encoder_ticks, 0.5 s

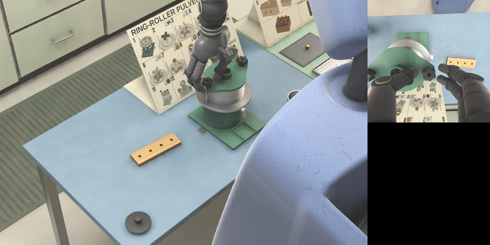R joints 100 44 -113 111 -72 1 64, 705 -245 213, 0 1 -100, -4 100 1, 43, tips 0 -34 176, 15 32 178, -15 31 178. Torso joints 817. Base. Camera -312 582 1360, 57 -41 -71, -58 -82 1
3184,2543,764,3310,1224,2058,2772,43,0,-34,176,15,32,178,-15,31,178,817,0,0,2048

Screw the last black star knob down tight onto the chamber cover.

3216,2532,715,3309,1259,2071,2150,43,0,-34,176,15,32,178,-15,32,178,818,0,0,2048
